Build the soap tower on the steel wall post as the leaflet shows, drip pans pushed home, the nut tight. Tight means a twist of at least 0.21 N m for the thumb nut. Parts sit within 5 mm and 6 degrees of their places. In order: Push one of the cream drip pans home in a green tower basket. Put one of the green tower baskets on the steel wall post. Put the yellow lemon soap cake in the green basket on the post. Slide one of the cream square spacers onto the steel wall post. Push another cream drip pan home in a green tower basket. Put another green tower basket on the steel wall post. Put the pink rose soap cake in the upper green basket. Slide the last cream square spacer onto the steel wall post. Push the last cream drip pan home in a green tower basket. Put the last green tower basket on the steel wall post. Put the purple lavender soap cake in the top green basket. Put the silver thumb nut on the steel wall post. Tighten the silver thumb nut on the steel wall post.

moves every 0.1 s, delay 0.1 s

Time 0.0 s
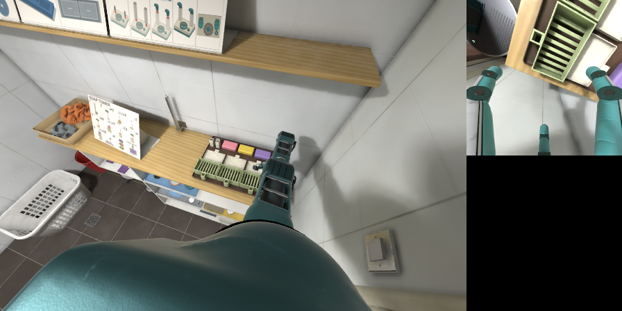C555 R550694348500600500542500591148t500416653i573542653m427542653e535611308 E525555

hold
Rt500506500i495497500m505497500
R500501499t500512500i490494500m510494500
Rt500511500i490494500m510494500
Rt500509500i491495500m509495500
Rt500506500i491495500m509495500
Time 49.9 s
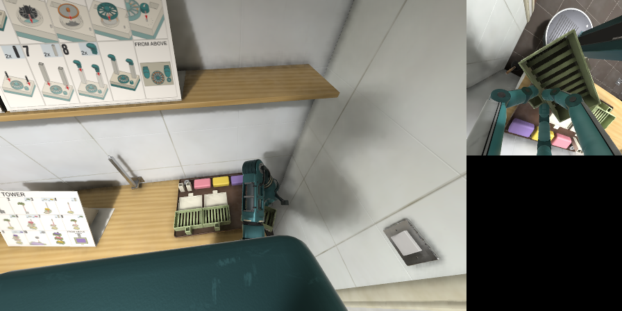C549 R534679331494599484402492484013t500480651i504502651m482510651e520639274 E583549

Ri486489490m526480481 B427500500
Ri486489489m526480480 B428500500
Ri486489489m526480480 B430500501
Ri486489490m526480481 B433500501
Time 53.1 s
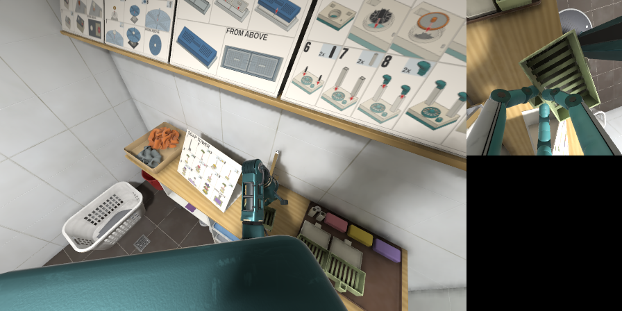C549 R534678331494599484402492484013t500481651i504502651m482510651e518639273 E583549

Ri486489490m526480480 B500500580
Ri486489490m526480480 B500500577
Ri486489490m526480480 B500500574
Ri486489490m526480480 B500500569
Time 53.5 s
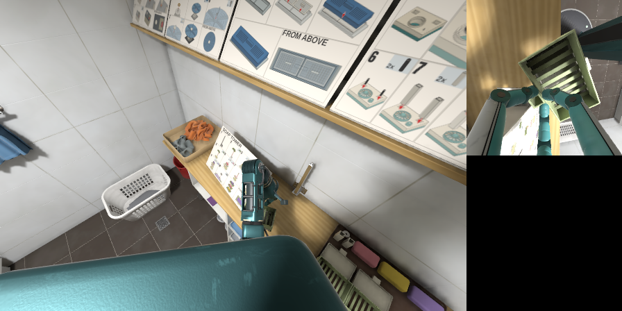C549 R534678331494598484402492484013t500481650i504502651m482510651e518639274 E583549

Ri486489490m526479480 B500500563
Ri486489490m526479480 B500500557
Ri486489490m526479480 B500500551
Ri486489490m526479480 B500500544
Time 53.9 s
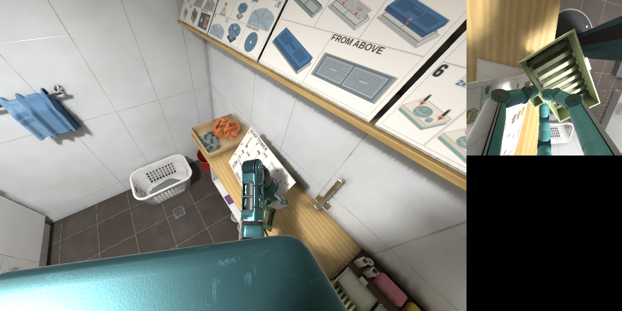C549 R534678331494599484402492484013t500481650i504502651m482510651e518639274 E583549

Ri486489490m526479480 B500500536
R501500500i486489490m526479480 B500500528
Ri486489490m526479480 B500500520
R501499499i486489490m526479480 B500500512
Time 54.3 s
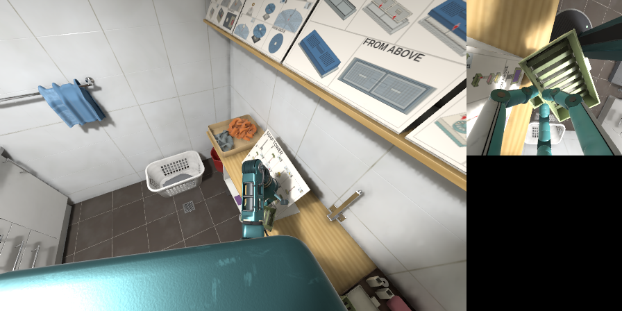C549 R534679331494598484402492484013t500481650i504502651m482510651e517639274 E583549

R501499499i486489490m526479480 B502500505
Ri486489490m526479480 B510500501
Ri486489490m526479480 B520500499
Ri486489490m526479480 B524500499
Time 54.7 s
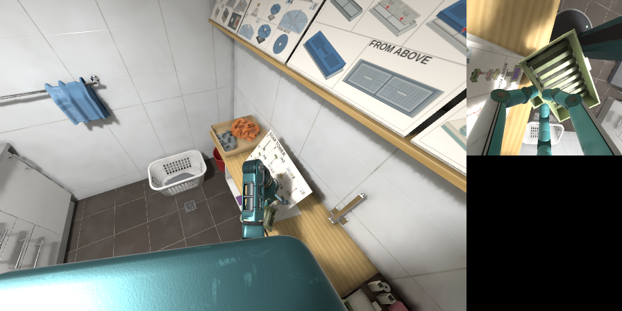C549 R535678331495599484402492484013t500481650i504502651m482510651e518639274 E583549

Ri486489490m526479480 B516500499
Ri486489490m526479480
Ri486489490m526479480
Ri486489490m526479480
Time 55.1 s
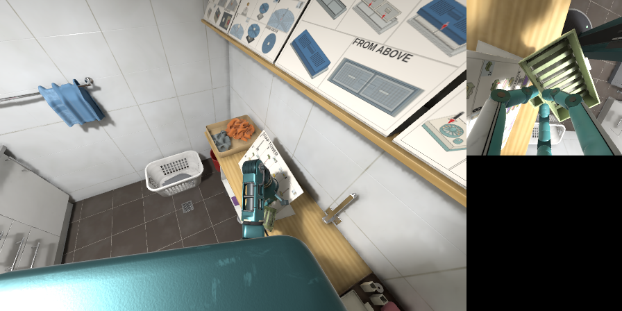C549 R533679331493598484402491484013t500481650i504502651m482510651e514639274 E583549

Ri486489490m526479480
Ri486489490m526479480
Ri487489490m526479479
Ri487489490m526479479
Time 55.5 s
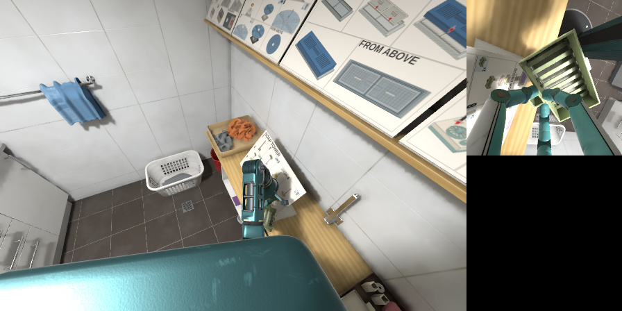C549 R535678331495599484402492484013t500481650i504502651m482510651e518639274 E583549

Ri487489490m526479479
Ri487489490m526479479
Ri487489490m526479479
Ri487489490m526479479 E497500
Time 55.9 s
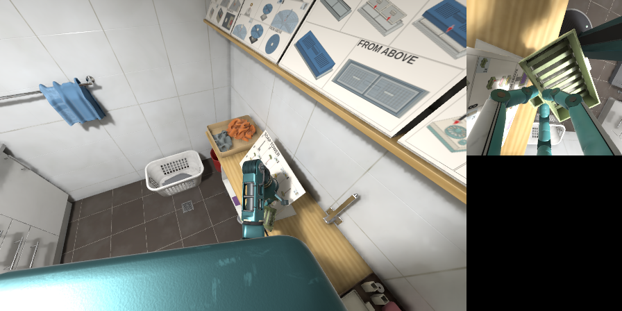C549 R535678331494599484402492484013t500481650i504502651m482510651e518639274 E583549

Ri487489490m526479479 E481500
Ri487489490m526479479 E454500
Ri487490490m526479479 E420500
Ri487490490m526479479 E388500
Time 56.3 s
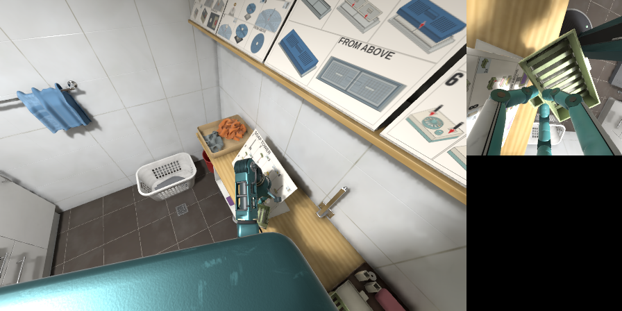C549 R524679334496599483404492474013t500481650i504502651m482510651e512639275 E577549

Ri487490490m526479479 E363500
Ri487490491m526479480 E349500
Ri487490491m526479480 E346500
Ri487490491m526479480 E354500
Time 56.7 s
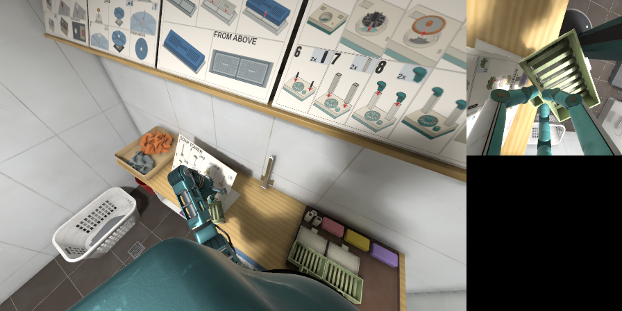C549 R473678332504599483427492432013t500481650i504502651m482510651e490639275 E549549

Ri487490490m526479479 E372500
Ri487490490m526479479 E401500
Ri487490490m526479479 E436500
Ri487490491m526479479
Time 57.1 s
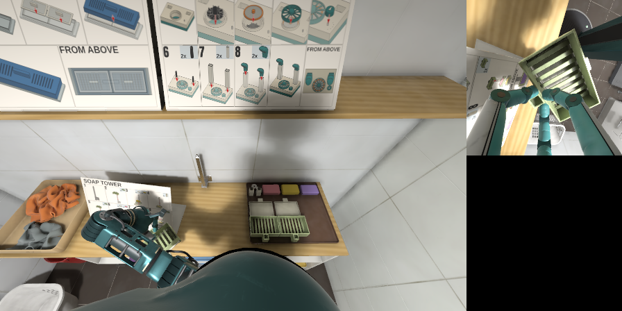C549 R419678296513599489479492403013t500481650i504502651m482510651e466639259 E514549

Ri487490491m526479479
Ri487490491m526479479
Ri487490491m526479479
Ri487490491m526479479
Ri487490491m526479479
Ri487490491m526479479
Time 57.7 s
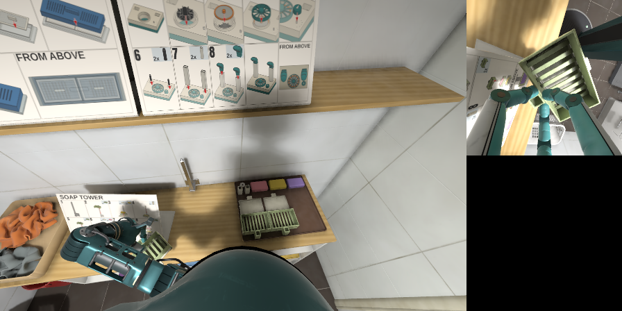C549 R414678289514599490487492401013t500481650i504502651m482510651e463639256 E510549

R500498501500499500500i487490491m526479479
R499494503500498500500i487490491m526479479
R496486506500494500500i487490491m526479479
R493478510501491500500i487490491m526479479
R491467516502487499500i487490491m526479479
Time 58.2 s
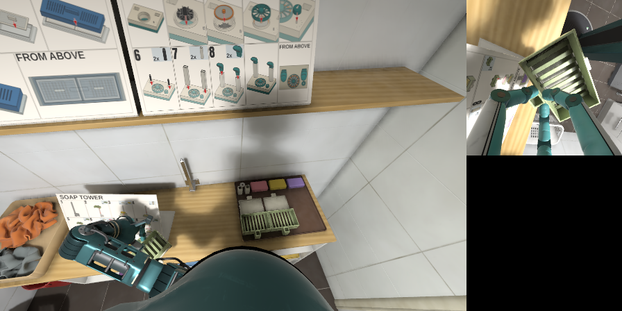C549 R413676290514599491491492401013t500481650i504502651m482510651e462638257 E510549

R489457521503484499500i487490491m526479479
R489449527504484499500i487490491m526479479
R492446532506486498500i487490491m526479479
R497448540506494498500i487490491m526479479
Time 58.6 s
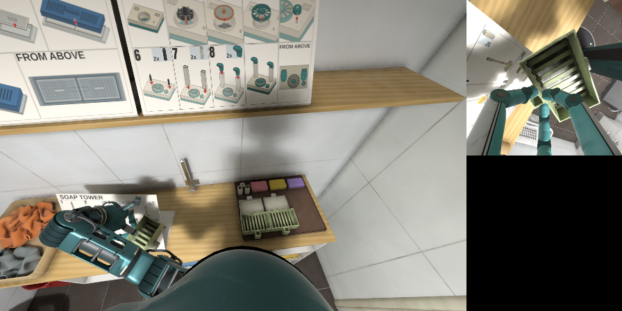C549 R409659299517599498512496401013t500481650i504502651m482510651e456633261 E510549

R502455545506503499500i487490491m526479479
R507466550505513500500i487490491m526479479
R512478551505521501500i487490491m526479479
R515488549504525502500i487490491m526479479
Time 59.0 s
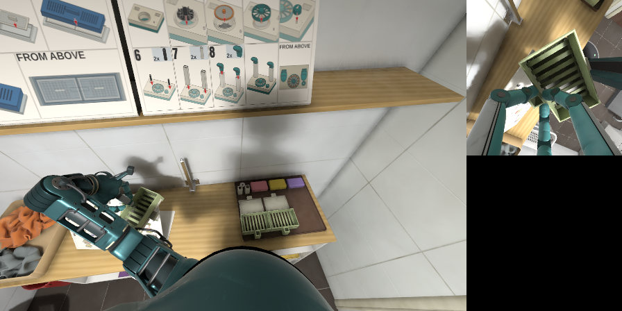C549 R410640318518598506510504401013t500481650i504502651m482510651e448622272 E510549

R515494545504527503500i487490491m526479479
R514498539503527504500i487490491m526479479
R513499535503527505500i487490491m526479479
R512499532503527506500i487490491m526479479
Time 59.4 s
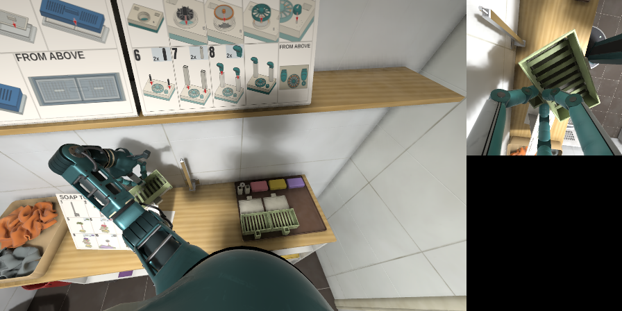C549 R416637337516599503471508405013t500481650i504502651m482510651e448613283 E510549

R510498529503527507500i487490491m526479479
R508497527502527508500i487490491m526479479
R506496525502525509500i487490491m526479479
R502496524501520507500i487490491m526479479
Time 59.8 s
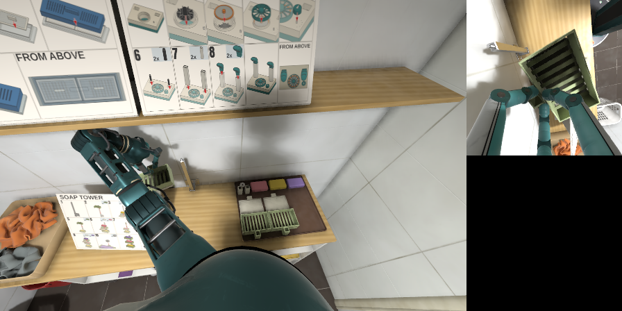C549 R420636350507600502436506424013t500481650i504502651m482510651e449604293 E510549

R498496523501513504500i487490491m526479479
R496497519501507502500i487490491m526479479
R495498512i487490491m526479479
R497499506i487490491m526479479
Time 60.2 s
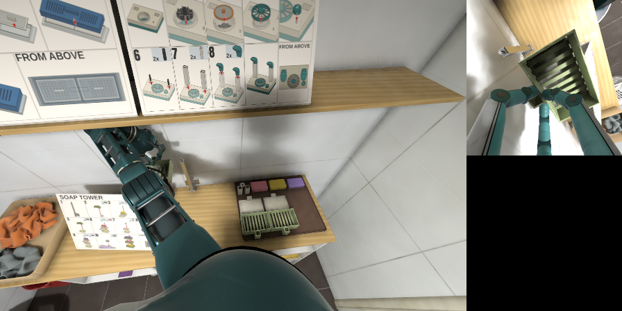C549 R419635359501600502421502439013t500481650i504502651m482510651e449593300 E510549

Ri487490491m526479479
Ri487490491m526479479
Ri487490491m526479479
Ri487490491m526479479
R502499502i487490491m526479479
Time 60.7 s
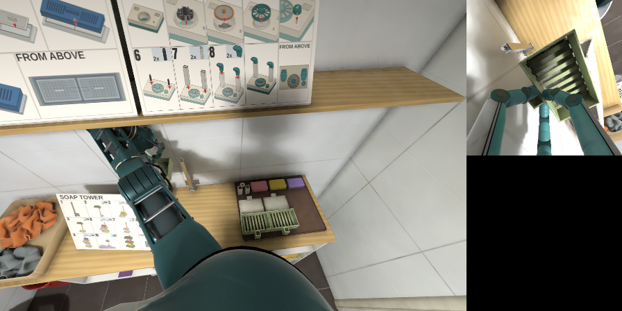C549 R418635361500600503420502440013t500481650i504502651m482510651e448590301 E510549

R506498504499500501500i487490491m526479479
R514496507i487490491m526479479
R524495510498500501500i487490491m526479479
R534496510i487490491m526479479
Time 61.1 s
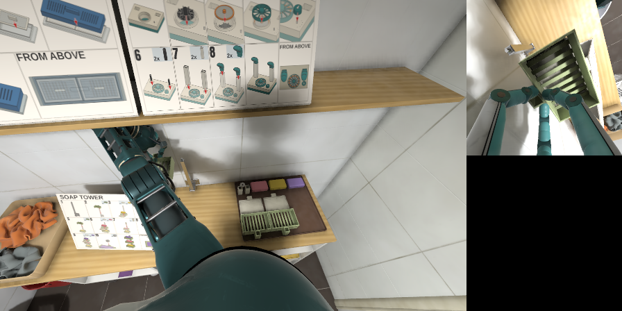C549 R420635362500600502420501439013t500481650i504502651m482510651e451591303 E510549

R541497509i487490491m526479479
R539499506i487490491m526479479
R533499504i487490491m526479479
R524501502i487490491m526478479
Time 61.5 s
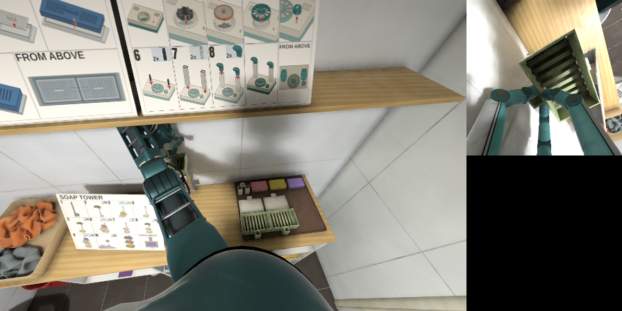C549 R436633366499600501420500439013t500481650i504502651m482510651e459599305 E510549

R516502502i487490491m526478479
R508505501499500500500i487490491m526478478
R503508500i487490491m526478478
R501509500i487490491m526478478
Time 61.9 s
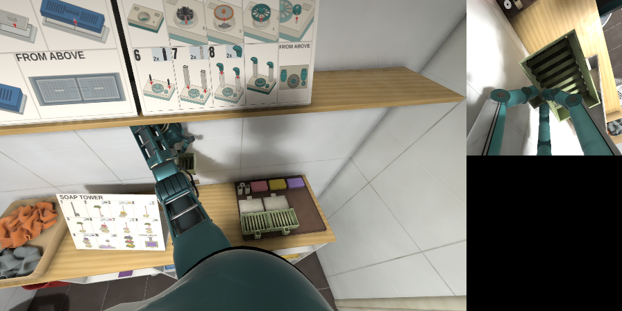C549 R444634367499600500421499439013t500481650i504502651m482510651e463603306 E510549

R501506500i487490491m526478479
R500503500i487490491m526478479
Ri487490491m526478479
Ri487490491m526478478
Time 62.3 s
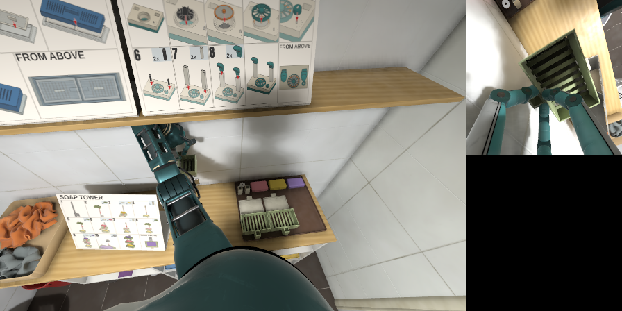C549 R444637367499600500420499439013t500481650i504502651m482510651e464605305 E510549

Ri487490491m526478478
Ri487490491m526478478
R500501500i487490491m526478478
R501503500i487490491m526478478
R501505500i487490491m526478478
R500506500i487490491m526478478
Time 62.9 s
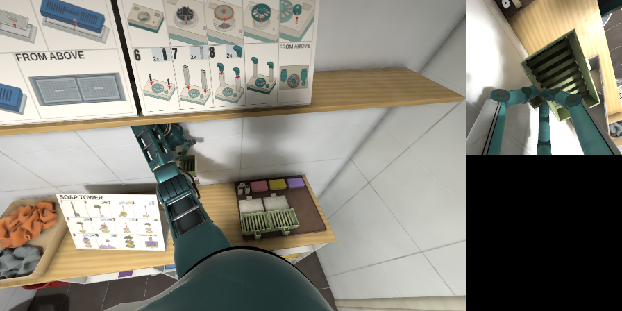C549 R444638367499600500420499439013t500481650i504502651m482510651e464605305 E510549

R500506500i487490491m526478479
R500508500i487490491m526478479
R500506501i487490491m526478479
R500506500i487490491m526478479
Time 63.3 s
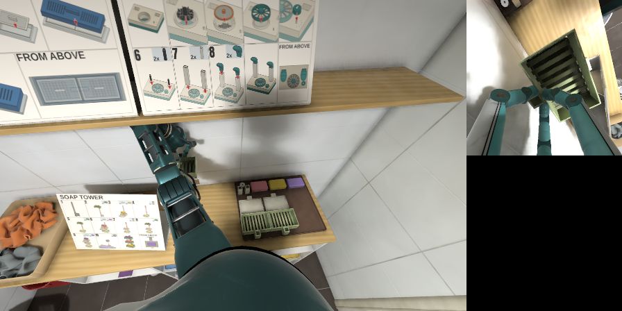C549 R444640367499600500420499439013t500480650i504502651m482510651e464606305 E510549

R501505500i487490491m526478479
R500506500i487490491m526478479
R500507500i487490491m526478479
R500507500i487490491m526478479
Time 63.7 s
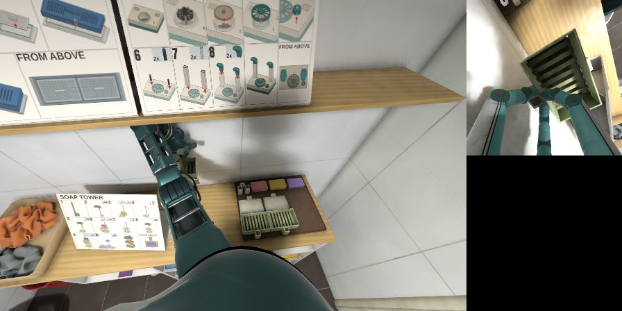C549 R444642368499600501420499439013t500481650i504502651m482510651e464607305 E510549

Ri487490491m526478479
Ri487490491m526478479
Ri487490491m526478479
Rt500522488i489491493m523480482
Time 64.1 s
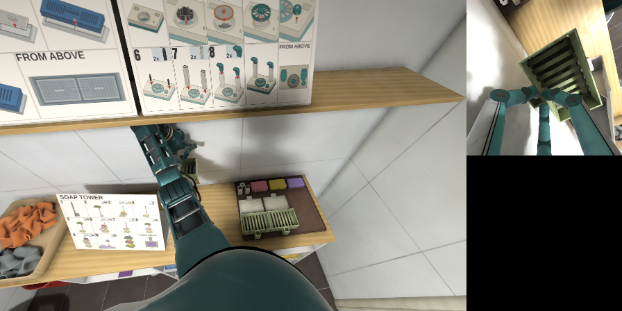C549 R444643368499600500421499439013t500480650i504502651m482510651e464607304 E510549

R501504499502500500500t500517492i492493495m518484488
R501508499505500500500t500513494i495495496m514487491
R500514498508500501500t500510496i496496497m511489493
R500520498511501502500t500509497i497497498m509491495
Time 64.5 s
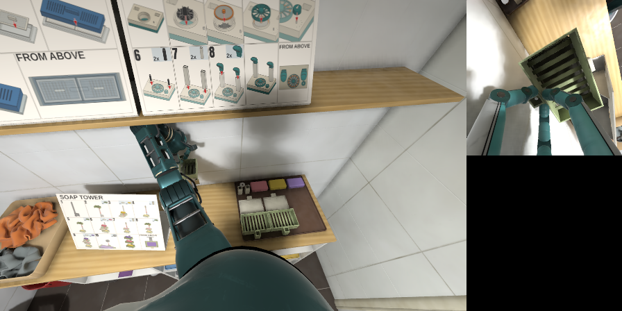C549 R444644368498600504421501439013t500480651i504502651m482510651e465610303 E510549

R501522498511501504500t500507497i498498498m508492496
R501522498510500505500t500507498i499498499m506493497
R501522498508500506500t500506498i499499499m506494497
R501522498507501507500t500505498i499499500m505494497
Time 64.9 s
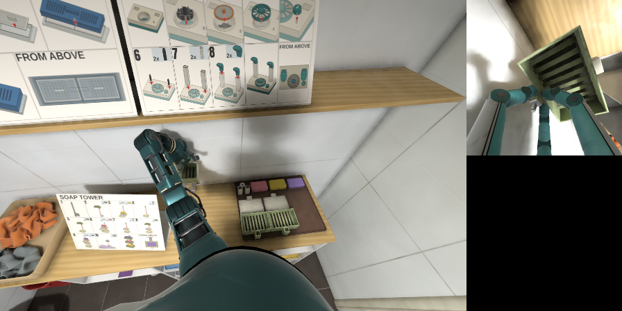C549 R444652368493598519420506440015t500479651i505503651m481511651e468621295 E510549

R501521498507501507500i499499500m505495497
R501522498507501507500i499499500m505495497
R501522498507501507500t500504498m505495497
R501523498506501506500t500504499m505495498
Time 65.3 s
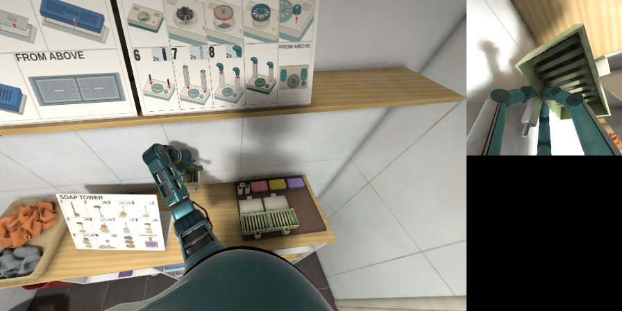C549 R444660367486595528419505442016t500479651i505503651m481511652e473629288 E510549

R501527498504501504500m505495498
R501531498502500503500i499499499m505495497
R500535498m505495497
R500537499m505495497
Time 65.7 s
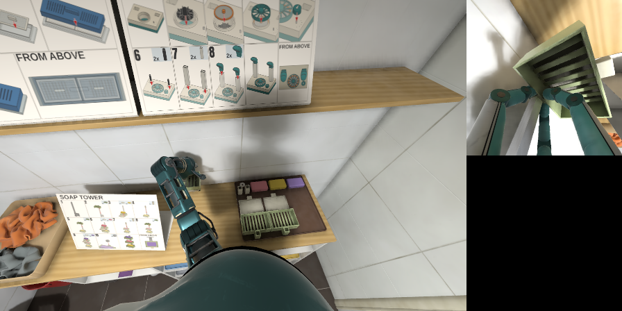C549 R444671368479591536418504442016t500479652i506503651m481511652e477635283 E510549

R500537498m505495497
R500537498m505495497
R500538498m505495497
R500537499m505495497
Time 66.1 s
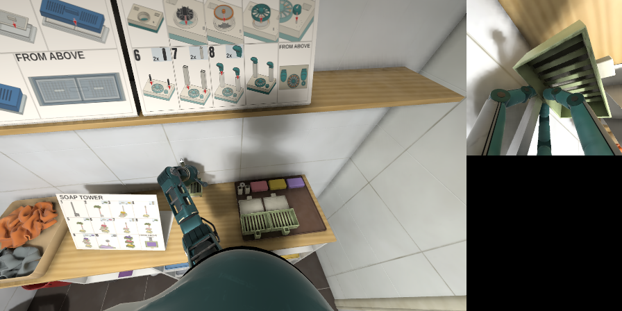C549 R444686367478591536418503442017t500479652i506503651m481511652e478636281 E510549

R500532499m505495497
R500527498m505495497
R500521498m505496497
R500515498m505496497
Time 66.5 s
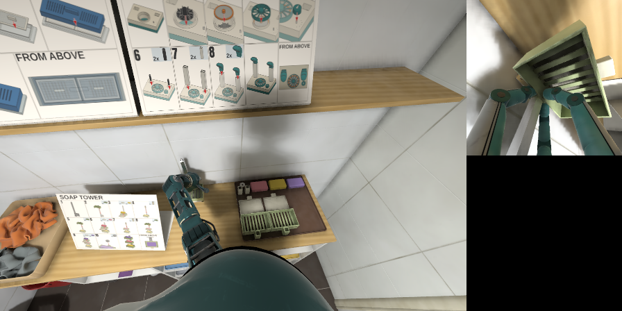C549 R444698368478591536418503442017t500479652i506503651m481511652e478635282 E510549

R500510498m505496497
R500506499m505496498
Rm505495498
hold
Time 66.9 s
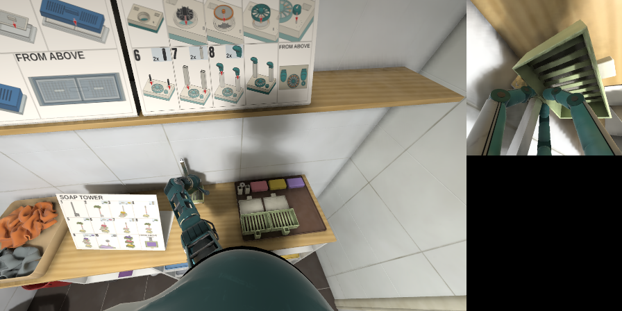C549 R444703368478591536418503442017t500479652i506503651m480511652e477635283 E510549

hold
R500500501500500500500
hold
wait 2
R500500500
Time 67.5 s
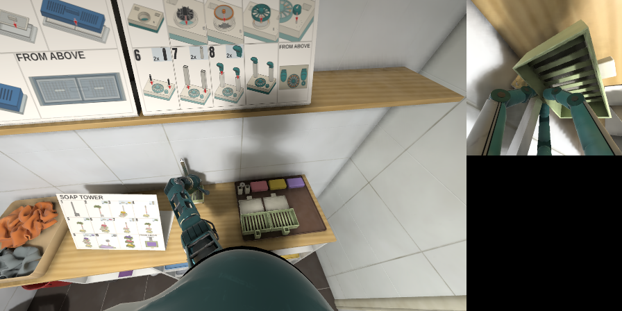C549 R444703368478591536418503442017t500479652i506503651m480511652e477635283 E510549

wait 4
R500500500
hold
hold
Rt500503499m505497498
Rt500501499i499500500m502499499
Rt500499500i501500500m499500500
Rt500499500i501501500m499501500
Rt500498500i502501500m498501500
Rt500498500i503501500m498501500
Rt500495500i506504500m495503500
Rt500494500i511506501m496502500
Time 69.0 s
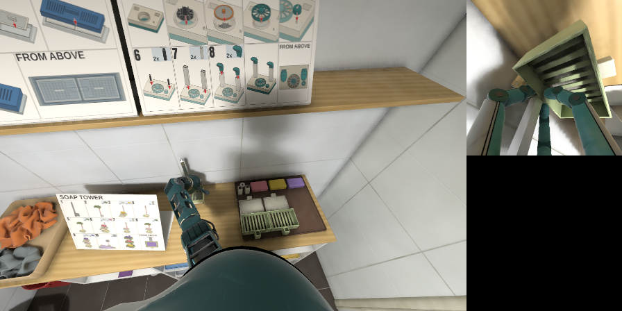C549 R444703368478591536418503442022t500476652i508505651m478513652e477635283 E510549

Rt500496500i513508501m499501500
Rt500500501m501499500
Rt500502500m502499500
R500499499
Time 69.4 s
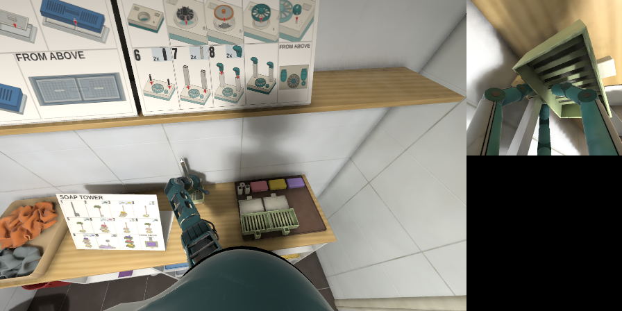C549 R444703368478591536418503442036t500471652i520512652m476514652e477635283 E510549

R500498498
R500490496499501500500t500501500
R501481494
R501474487499499499500
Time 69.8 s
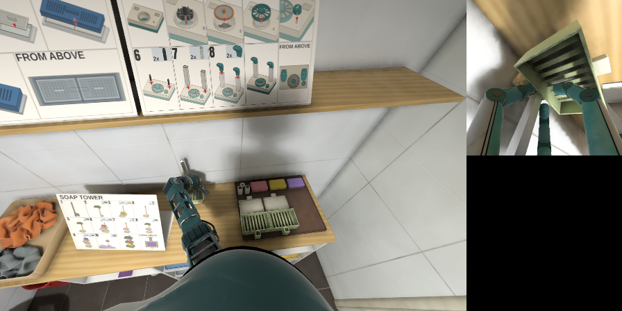C549 R444700367478591536418503443036t500473652i522513652m477513652e478636282 E510549

R504470481499497498500t500497500i503502500m498501500
R512469478497494495500t500491500i508505500m493504500
R523470480494491492500t500486500i512507500m488507500
R538472488492492491500t500484500i515509500m485509500
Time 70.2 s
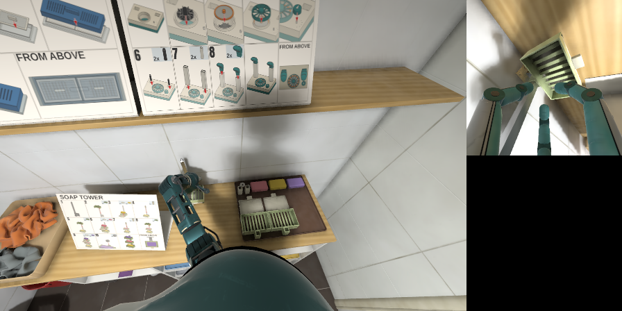C549 R446689360480592533421505439042t500470652i525514652m475514652e481640276 E510549

R550473498491494491500t500483500i516509500m484509500
R557475507491498493500t500485500i514508500m486508500
R560476513492502495500
R561478517493504497500
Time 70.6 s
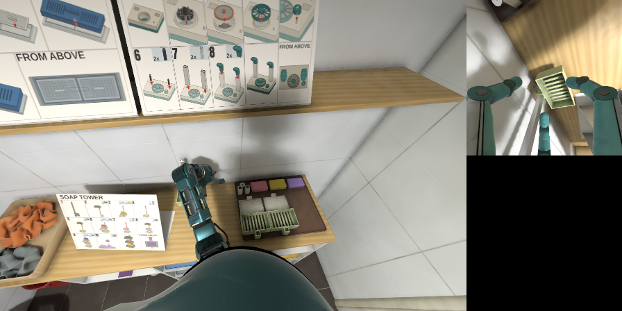C549 R469676358489598519426505432086t500448652i544526652m456526652e487641277 E510549

R560479519494505498500t500499500
R560479520495505498500
R560478521496505498500
R558478521497504499500
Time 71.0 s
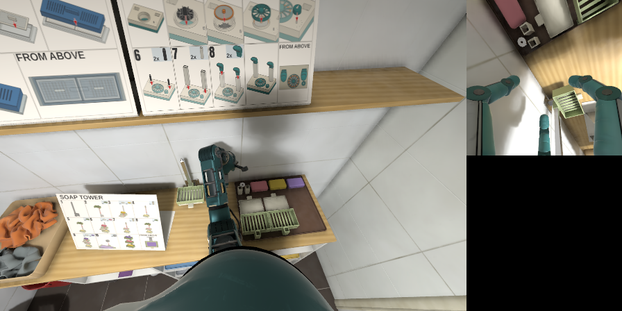C549 R491668365493599512423502437092t500445652i547527652m453527652e495637287 E510549

R557478521497503499500
R553479521498502499500
R548480519499502499500
R538484516
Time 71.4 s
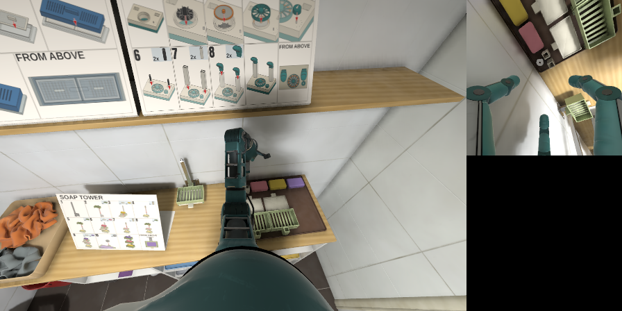C549 R518658375494600508420500440092t500445652i547527652m453527652e504629298 E510549

R529488512500501499500
R519492508
R510495504
R504498501
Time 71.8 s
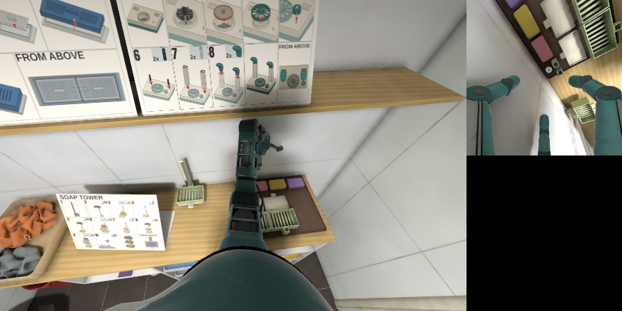C549 R529654379495600507419500441092t500445652i547527652m453527652e511623304 E510549

hold
hold
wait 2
R500502500
R500507500e500506501
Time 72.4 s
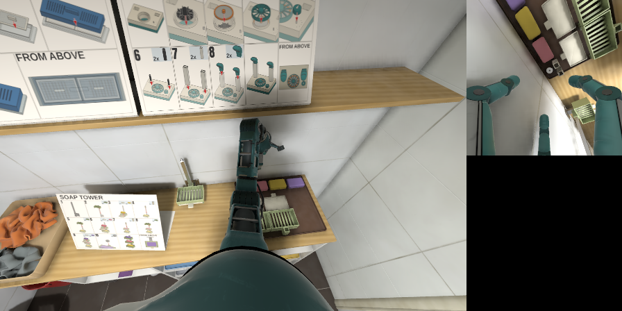C549 R530653379495600508419501441092t500445652i547527652m453527652e511623304 E510549

R500513500e500513501
R500517500e500518501
R500521501e500520500
R500526501e500522499
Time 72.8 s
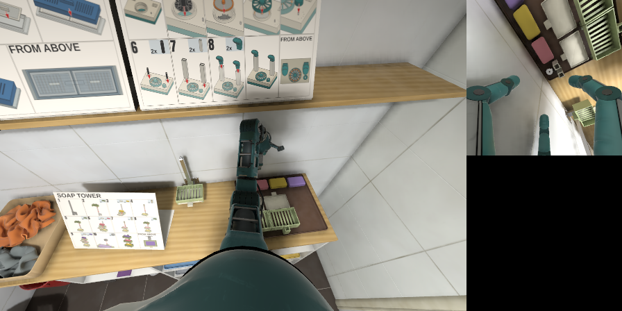C549 R530654379495600507419501441092t500445652i547527652m453527652e511623304 E510549

R500526500e500522499
R500522499e500521499
R500518499e500520500
R500519500e500520501
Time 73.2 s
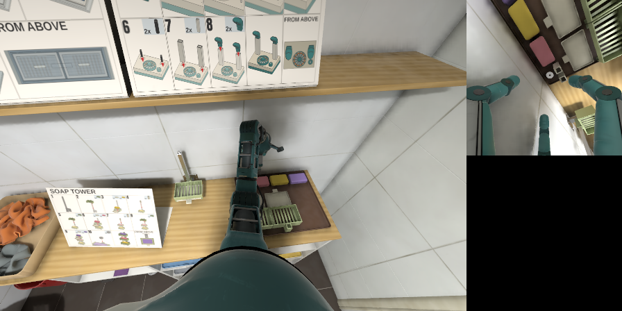C549 R530655379495600508419501441092t500445652i547527652m453527652e511623304 E510549

R500521500e500521501
R500523500e500522500
R500521500e500521500
R500520500e500520500
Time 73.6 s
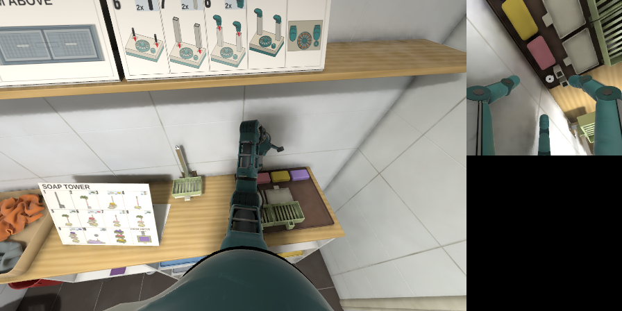C549 R530655379495600507419501441092t500445652i547527652m453527652e511624304 E510549

R500520500e500520500
R500519500e500520500
R500520500e500520500
R500519500e500520501
